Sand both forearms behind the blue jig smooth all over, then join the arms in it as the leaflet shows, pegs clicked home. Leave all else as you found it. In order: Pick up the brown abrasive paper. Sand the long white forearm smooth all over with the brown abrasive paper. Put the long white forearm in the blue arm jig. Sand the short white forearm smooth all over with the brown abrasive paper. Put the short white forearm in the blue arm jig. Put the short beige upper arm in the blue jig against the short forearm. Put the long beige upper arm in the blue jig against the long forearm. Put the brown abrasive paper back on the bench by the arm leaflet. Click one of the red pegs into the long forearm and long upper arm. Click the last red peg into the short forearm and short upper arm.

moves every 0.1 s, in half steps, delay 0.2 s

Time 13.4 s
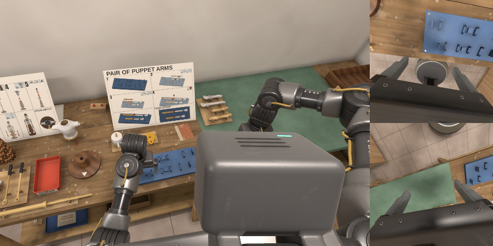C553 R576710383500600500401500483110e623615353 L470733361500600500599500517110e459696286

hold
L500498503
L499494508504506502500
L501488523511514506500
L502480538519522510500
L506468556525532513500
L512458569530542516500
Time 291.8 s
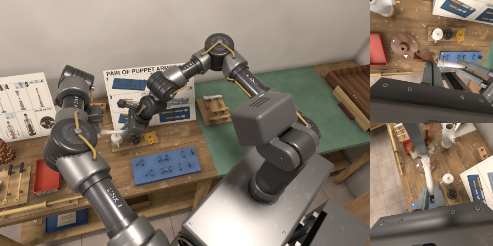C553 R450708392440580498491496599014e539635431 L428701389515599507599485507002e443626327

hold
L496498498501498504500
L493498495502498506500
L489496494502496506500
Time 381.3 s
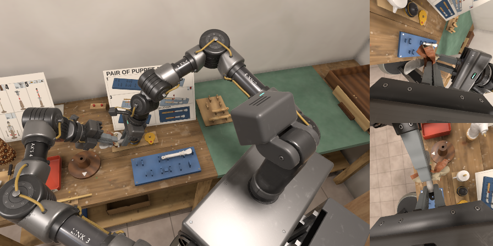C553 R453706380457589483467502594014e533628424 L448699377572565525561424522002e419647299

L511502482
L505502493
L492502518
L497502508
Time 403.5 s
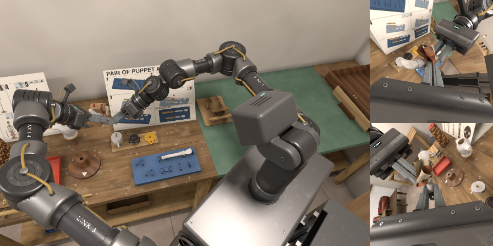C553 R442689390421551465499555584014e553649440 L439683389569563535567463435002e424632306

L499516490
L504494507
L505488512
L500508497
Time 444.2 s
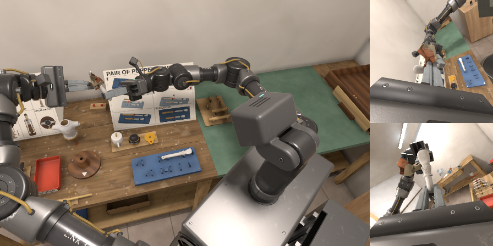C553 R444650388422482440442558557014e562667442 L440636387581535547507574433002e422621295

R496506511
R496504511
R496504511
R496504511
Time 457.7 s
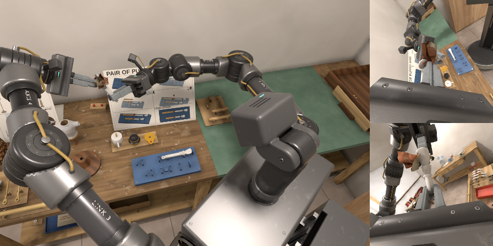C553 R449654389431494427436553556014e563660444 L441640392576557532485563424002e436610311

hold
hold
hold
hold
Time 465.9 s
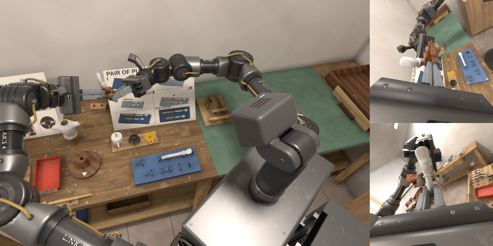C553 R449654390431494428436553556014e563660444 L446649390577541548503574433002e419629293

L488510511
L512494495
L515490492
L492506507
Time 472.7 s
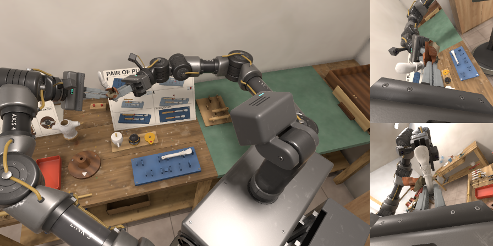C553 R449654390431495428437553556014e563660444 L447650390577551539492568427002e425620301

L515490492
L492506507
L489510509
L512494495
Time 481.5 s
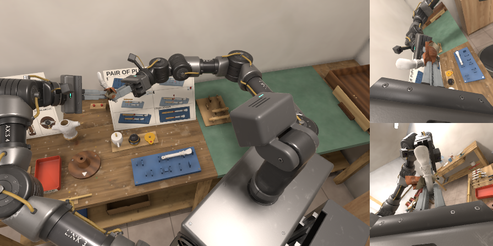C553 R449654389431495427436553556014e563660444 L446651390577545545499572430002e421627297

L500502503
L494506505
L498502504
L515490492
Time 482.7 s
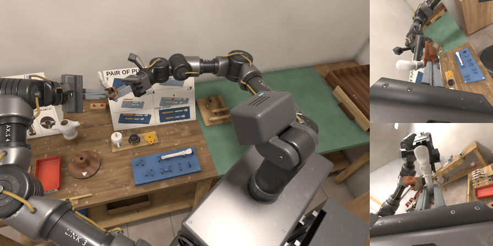C553 R449654390431494428436553556014e563660444 L448650390577545545498572430002e421627297

L515490492
L498504504
L488510511
L506496498
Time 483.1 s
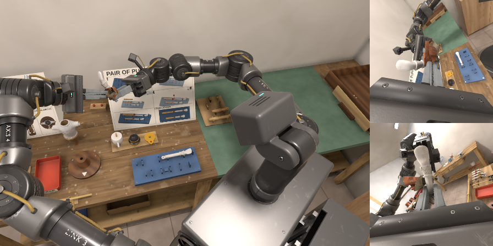C553 R449654390431494427436553556014e563660444 L447650390577545545498572430002e421627297

L515490492
L498504504
L488512511
L506496498
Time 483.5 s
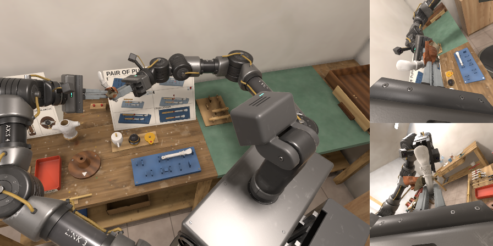C553 R449654390431494428436553556014e563660444 L447650390577545545498572430002e421627297

L515490492
L497502505
L488510511
L507496499
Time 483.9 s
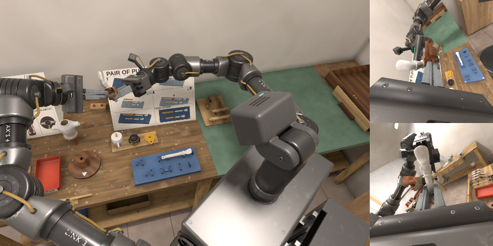C553 R449654390431494428436553556014e563660444 L447650390577545545498572430002e421627297

L516490491
L498504504
L488512511
L506496500
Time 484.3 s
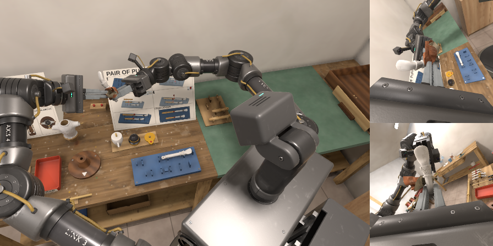C553 R449654390431494428436553556014e563660444 L448650390577545545498572430002e421627297

L515488492
L498502504
L488512511
L506498498
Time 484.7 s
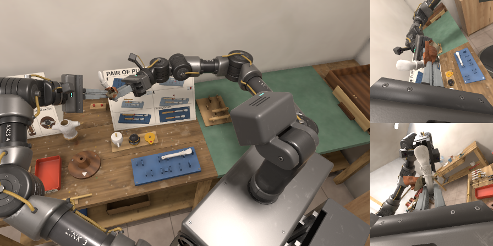C553 R449654390431494428436553556014e563660444 L447650390577545545498572430002e421627297

L515490492
L498504504
L483514514
L495506510
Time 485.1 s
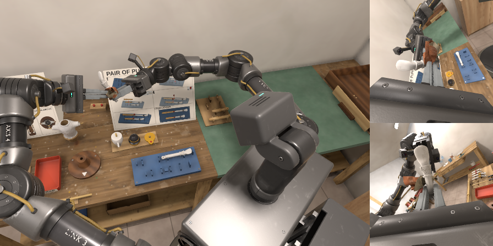C553 R449654390431494427436553556014e563660444 L447650390577545545499572430002e421627297

L508496501
L510494494
hold
hold
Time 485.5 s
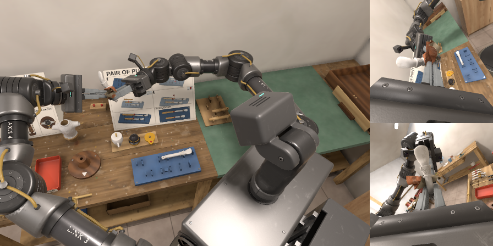C553 R449654390431494428436553556014e563660444 L446651391577545545498572430002e421627298

hold
hold
hold
hold
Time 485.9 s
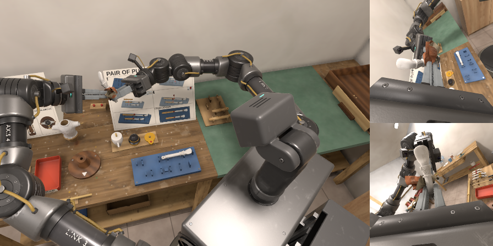C553 R449654390431494427436553556014e563660444 L447650391577545545499572430002e421627298

hold
hold
hold
L500500500
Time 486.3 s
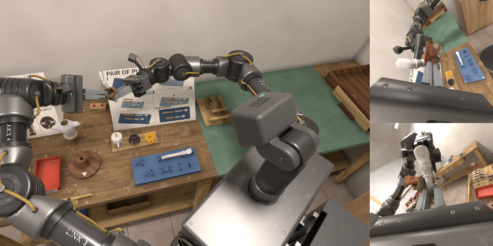C553 R449654390431494427436553556014e563660444 L447650391577545545498572430002e421627298

L494502490
R503500495500498500500 L488502474503504497500
R524494473501486502500 L497496454516518497500
R549488447501472504500 L517490440531536496500
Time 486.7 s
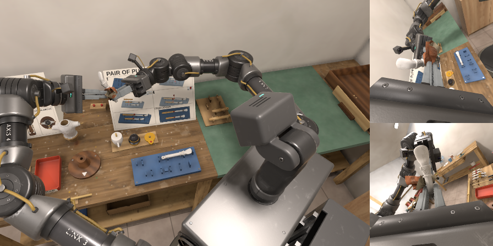C553 R449654390431495427436553556014e563660444 L446651390577545545498572430002e420627296

R575484421501460507500 L546484431547552499500
R591482410502452509500e501490502 L566484426558562502500
R600480405502446509500 L580484425563566508500
R600480405502446509500 L584486423563566514500
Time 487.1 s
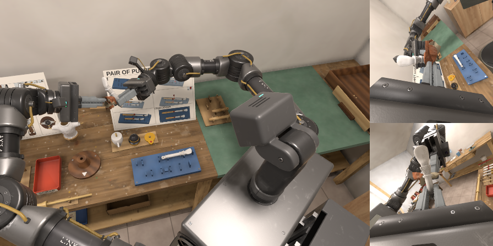C553 R459652378447493416425551543014e564660444 L451649378588535533484586451002e417629290

R589482414499450508500 L580488433556560518500
R574486430501460507500 L572492445546550519500
R545492458501474504500 L563494469527530513500
R520496483 L550496488
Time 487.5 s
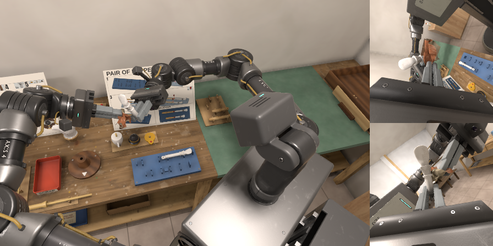C553 R477648361478492403412546516014e561658443 L466646364593536508464593499002e418623287

L530498498503502500500
hold
L503500500
hold
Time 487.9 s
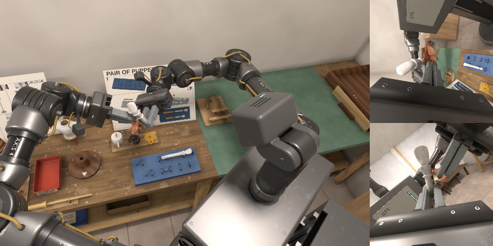C553 R481648358486492401411544509014e560658443 L475646362592539503461591510002e418624287

hold
L503500503
L504498510
L503498503
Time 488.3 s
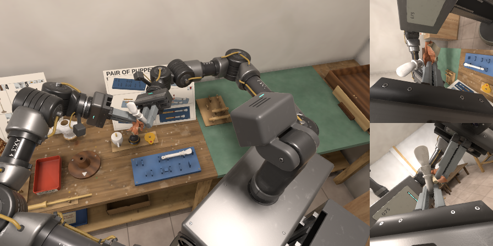C553 R481648358486492401411544509014e560658443 L475646362592539503461591510002e418624287

L503500482
R500500497 L503500482
L504498510
hold
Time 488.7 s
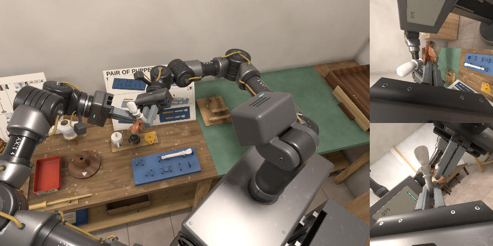C553 R481648358486492401411544509014e560658443 L476646361592539503461591510002e417624285

L505500496
L505502485
L504498505
L501496513
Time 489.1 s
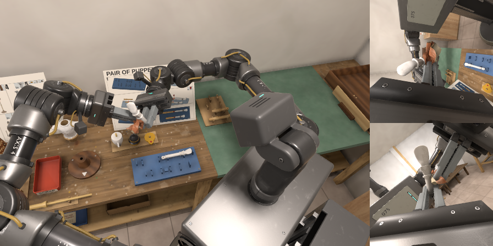C553 R482648358486492401411544509014e560658443 L476645362592539503461591510002e417624286

L503500492
hold
L505498509
L502496514
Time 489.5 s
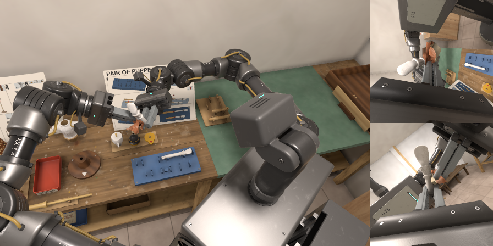C553 R482648358486492401411544509014e560658443 L476645361592539503461591510002e417625285

L503502492
L505504485
L505498509
L503496516
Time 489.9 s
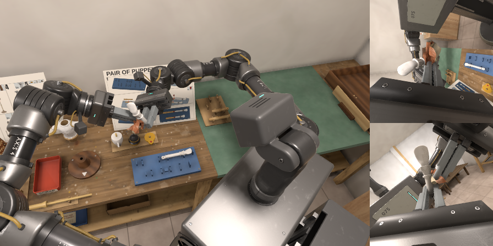C553 R482648358486492401411544509014e560658443 L476645361592539503461591510002e417625285

R498500501 L503500492
hold
L504498507
L503498516
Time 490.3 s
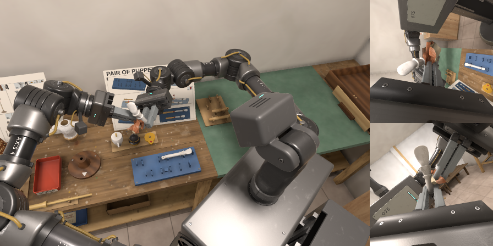C553 R482648358486492401411544509014e560658443 L476645361592539503461591510002e417625285

L503502492
L505502485
L504498507
hold
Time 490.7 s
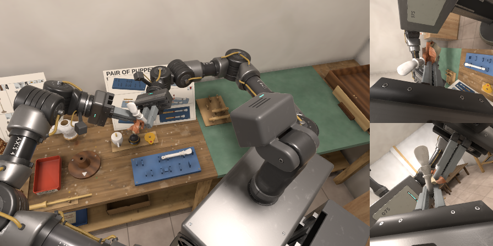C553 R482648358486492401411544509014e560658443 L476645361592539503461591510002e417625285

L505502490
L505502485
L504498507
L503498516
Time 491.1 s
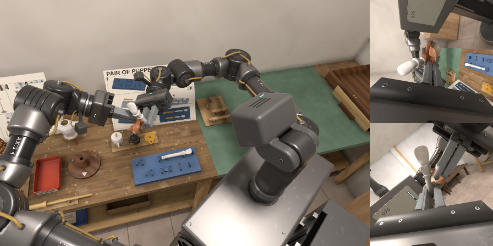C553 R482648358486492401411544509014e560658443 L476645361592539503461591510002e417625285

L505502490
L505502485
L504498507
L503498516
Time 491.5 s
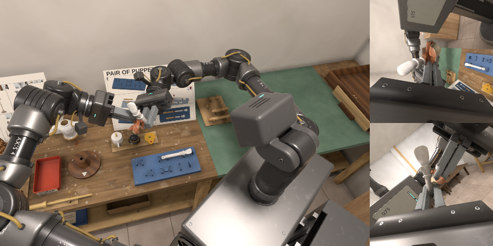C553 R482648358486492401411544509014e560658443 L476645361592539503461591510002e417625285

L505502490
L505502485
L504498507
hold
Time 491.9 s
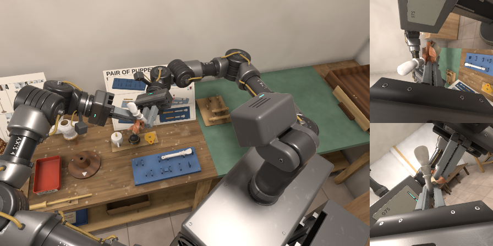C553 R482648358486492401411544509014e560658443 L476645361592539503461591510002e417625285

L505502490
L505502485
L504498507
L503498516
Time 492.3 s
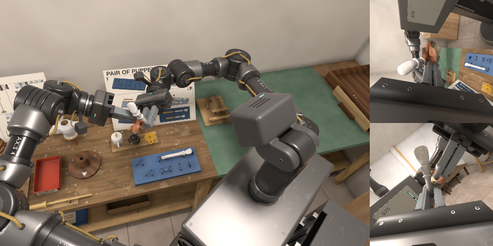C553 R482648358486492401411544509014e560658443 L476645361592539503461591510002e417625285

L505502490
L505502485
L504498507
L503496521
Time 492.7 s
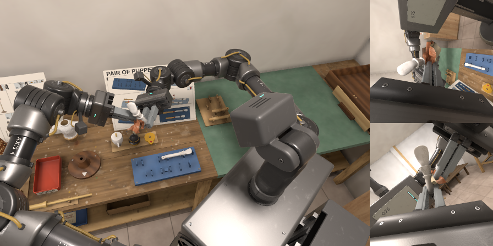C553 R482648358486492401411544509014e560658443 L476645361592539503461591510002e417625285

L505500509
L506502492
hold
hold
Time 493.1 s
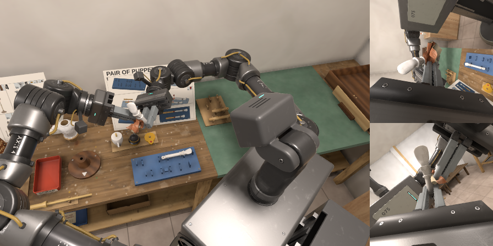C553 R482648358486492401411544509014e560658443 L476645363592539503461591510002e418624287

hold
hold
L505500503
L504500507
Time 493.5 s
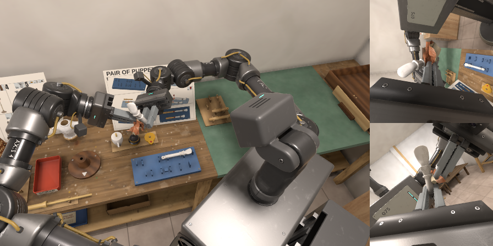C553 R481647357486492401411544509014e560658443 L476645361592539503461591510002e418624287

L504498507
L505500490
L503502476
L503500495
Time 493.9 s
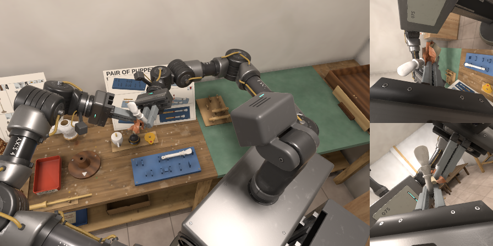C553 R482647357486492401411544509014e560658443 L476645363592539503461591510002e418624287

L503498521
L506500510
L507504483
L505500490
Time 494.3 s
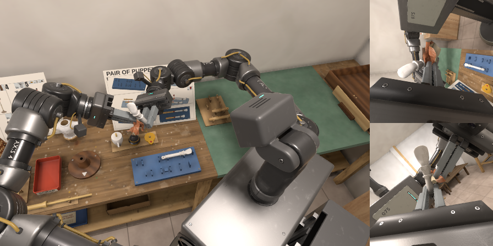C553 R481647357486492401411544509014e560658443 L476645362592539503461591510002e418624288

L502496514
L504498507
L505504485
L506502495
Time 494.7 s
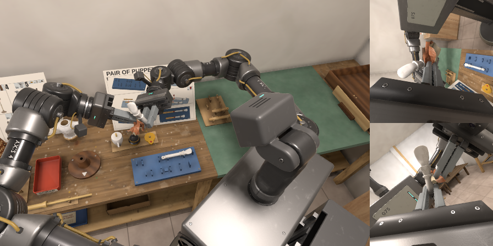C553 R481647357486492401411544509014e560658443 L476645362592539503461591510002e418624288

L503496516
L504498505
L505502482
L505502493
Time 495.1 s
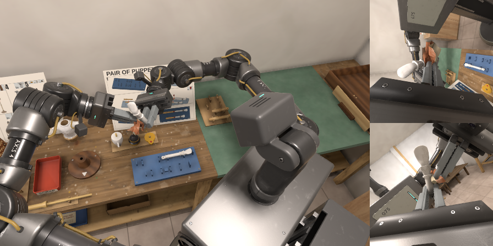C553 R481647357486492401411544509014e560658443 L476645362592539503461591510002e418624288

L503498516
L504498507
L505502485
L505500493
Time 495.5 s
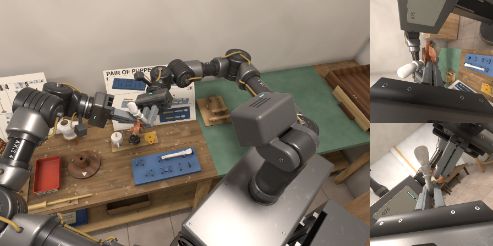C553 R481647357486492401411544509014e560658443 L476645362592539503461591510002e418624288

L503498516
L504498505
L505504482
L505502493
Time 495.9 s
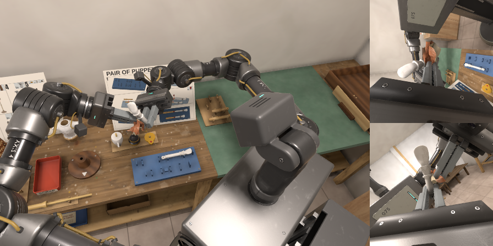C553 R481647357486492401411544509014e560658443 L476645362592539503461591510002e418624288

L505498517
L504498507
L505502482
L505500493
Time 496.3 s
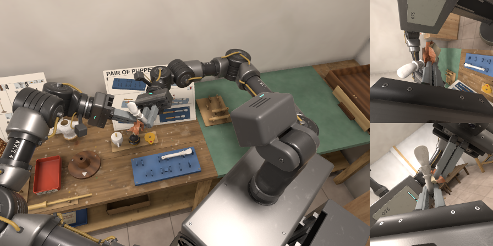C553 R481647357486492401411544509014e560658443 L476645362592539503461591510002e418624288

L503496516
L504498507
L505504482
L505502493
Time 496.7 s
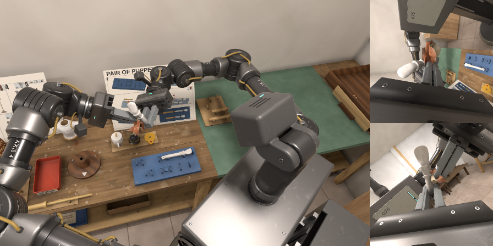C553 R481647357486492401411544509014e560658443 L476645362592539503461591510002e418624288

L503498516
L504498507
L505502482
L505500493
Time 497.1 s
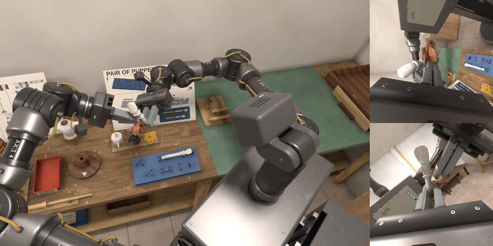C553 R481647357486492401411544509014e560658443 L476645362592539503461591510002e418624288

L503498516
L504498507
L505502482
L505500493
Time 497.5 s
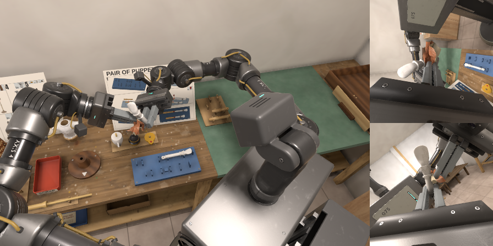C553 R481647357486492401411544509014e560658443 L476645362592539503461591510002e418624288

L503498519
L505498517
L506502500
L506502489
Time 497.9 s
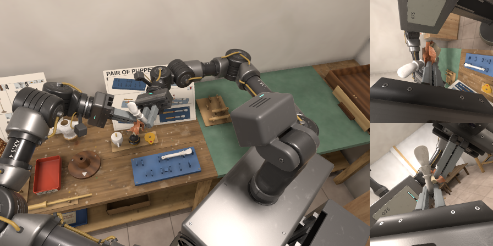C553 R481647357486492401411544509014e560658443 L476645363592539503461591510002e418624289

L504500489
hold
hold
hold
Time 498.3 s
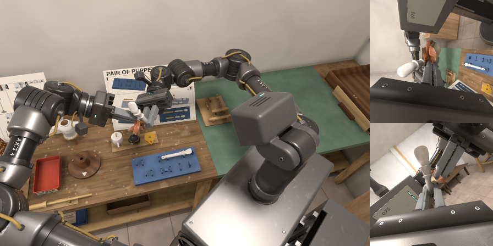C553 R482647357486492401411544509014e560658443 L476645361592539503461591510002e418624287

hold
hold
hold
hold
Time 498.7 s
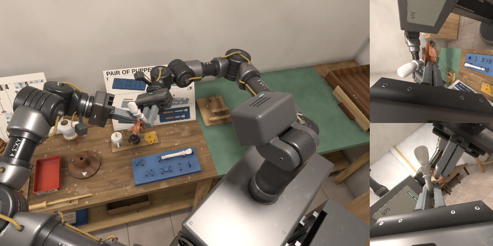C553 R482647358486492401411544509014e560658443 L476645362592539503461591510002e418624287

hold
hold
hold
hold
